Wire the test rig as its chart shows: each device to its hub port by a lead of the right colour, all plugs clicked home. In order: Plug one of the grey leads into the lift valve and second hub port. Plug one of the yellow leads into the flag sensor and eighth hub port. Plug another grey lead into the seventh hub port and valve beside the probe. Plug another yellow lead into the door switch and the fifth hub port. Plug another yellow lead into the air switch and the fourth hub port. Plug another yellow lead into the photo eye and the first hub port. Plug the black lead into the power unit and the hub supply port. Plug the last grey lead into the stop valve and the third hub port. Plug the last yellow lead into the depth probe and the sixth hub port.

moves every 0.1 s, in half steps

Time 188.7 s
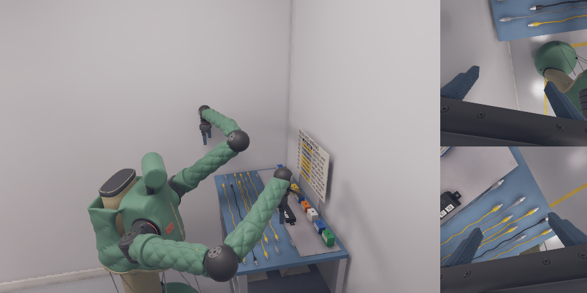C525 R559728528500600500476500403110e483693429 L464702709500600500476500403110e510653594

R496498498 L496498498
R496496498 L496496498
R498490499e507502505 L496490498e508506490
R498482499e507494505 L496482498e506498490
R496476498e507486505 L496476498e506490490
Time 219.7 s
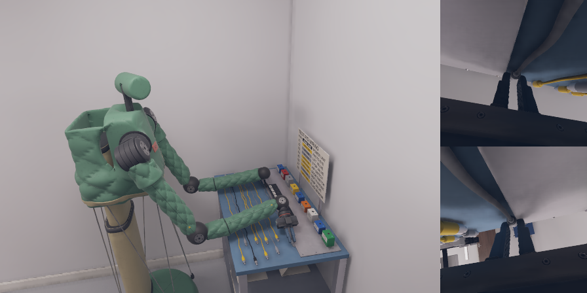C525 R576780536512557419599499514014e449760542 L551781710490557582401501487013e431761663

R497476507504498500500 L499474493501498503500
R497438523506500496500 L500440483501496498500
R496408535514508482500e505494556 L504412474496492479500
R491406539521516470500e499494588 L502410473489486459500
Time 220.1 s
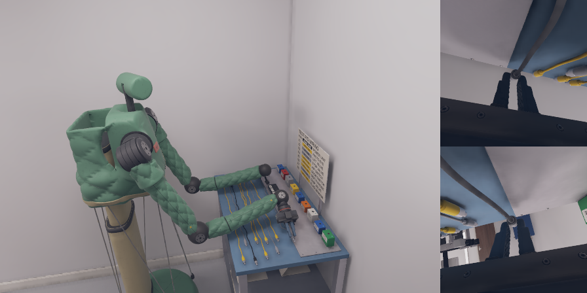C525 R576771539514560422599493513014e449760546 L553772707491558581401506484013e432761661

R487422538523520464500e497494583 L500422478482484449500
R493430534524522462500 L500434485480484449500
R500440532527522459500 L502444484479484451500
R505448530530520458500 L506452485478484452500
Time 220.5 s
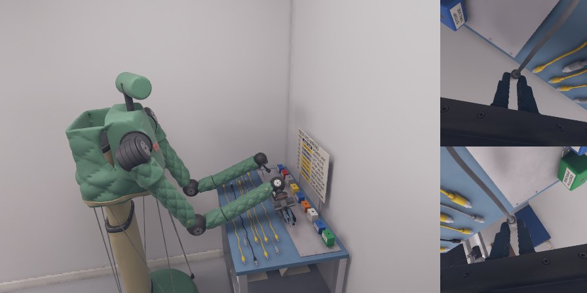C525 R575757547521570431594466494014e446760560 L553758703505570572412537470013e431761652

R507452526533518457500 L508454486476482453500e507496488
R506450522534520460500 L506454485474482457500e509496504
R505452519535520462500e504490538 L505454489473480459500e510496517
R506450517537522463500e509488532 L505456487471480460500e514492502
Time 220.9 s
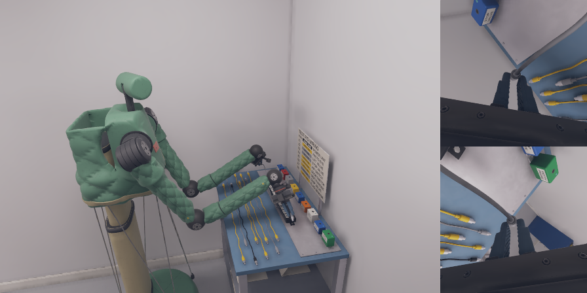C525 R577747552533577446579445471014e444759570 L555748700520577560432555451013e431761650

R506456513539522468500e514488525 L506462490467480465500e518490492
R510458513544522472500e521484523 L509464489464478466500e523488496
R514460512548522478500e531482508 L513466490461476469500e527486502
R517462516550522484500e540478508 L514470493459476473500e530486506
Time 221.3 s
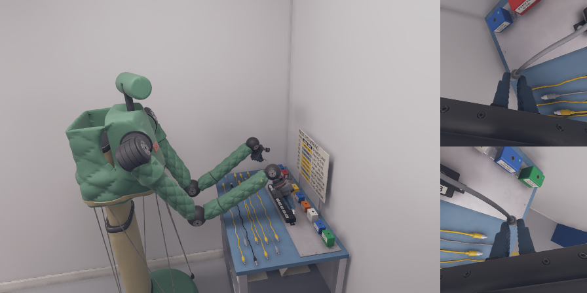C525 R578740554541582461562443446014e447757574 L557742699530583546453555432013e433759649

R522460526551520491500e550472505 L515472489456476476500e533482498
R524460538554518496500e554464515 L518474483455476478500e532482500
R531458558552516499500e559458515 L520478467454478481500e533480488
R537460580551512501500e557454530 L520484450452480485500e527482492
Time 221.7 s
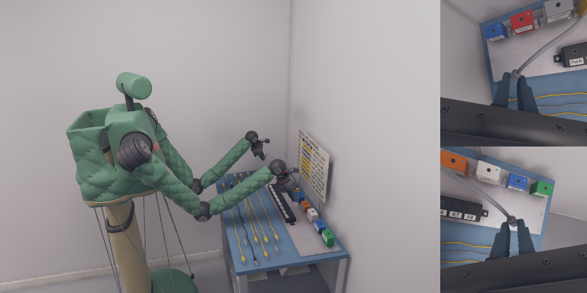C525 R584731562542590491549469418014e456751577 L561737695540589522477533409013e438756648

R544470604545508501500e551458523 L520492424457486489500e514492502
R544482619537506500500e540470503 L516504407468494494500e500502511
R542498629527500498500e534484481 L512514395476500495500e489508506
R539512628521494496500e526486485 L509522392483504493500e480512511
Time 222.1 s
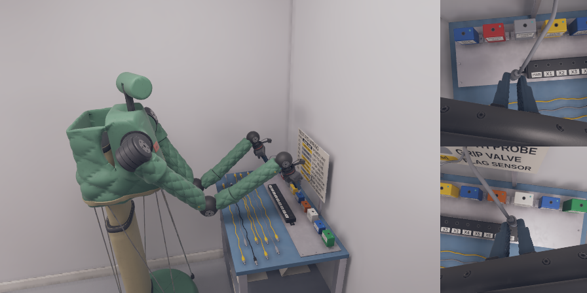C525 R594728586541590513545492411014e463745579 L566738677544590503485511402013e438757648

R538524625518484492500e521490480 L514530391485506490500e473518519
R537534627517476490500e517488496 L518540393486506486500e471518514
R537550621514466486500 L524550398486506481500e469518513
R537564612514462486500 L528556404487508480500e471516514
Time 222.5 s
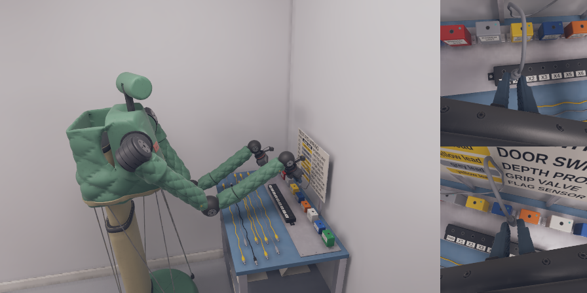C525 R602735612543585530558499418014e466744578 L570745655552585493482503402013e431761650

R534588587508464490500 L528568425492508488500e484508508
R525602560504474495500 L527574450497506497500
R515596532501484498500 L520572471500504500500
R506574513501494498500 L510560487
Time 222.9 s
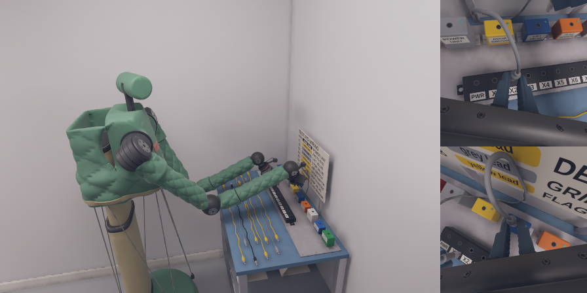C525 R608754626539582541572501431014e466743578 L576760644556582487478500402013e427762650

R500538500 L502532496501502498500
L496508498
R496498498
hold
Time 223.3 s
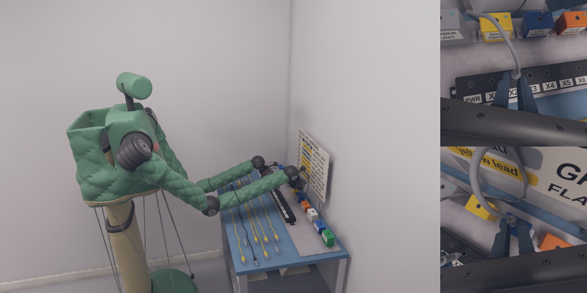C525 R608759626539582542573500431014e465744578 L576764643556582487478500403013e426763650

hold
hold
hold
R496496498 L500496500
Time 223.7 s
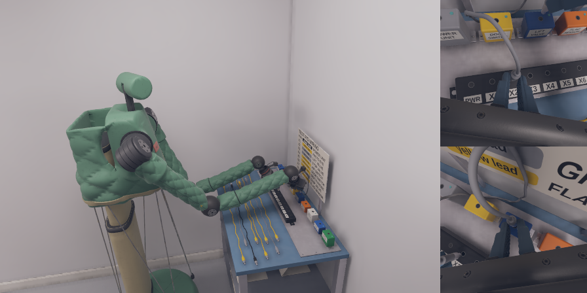C525 R608760626539582542573500431014e465744578 L576765643556582487478500403013e426763650

hold
R496496498 L498496499
hold
hold
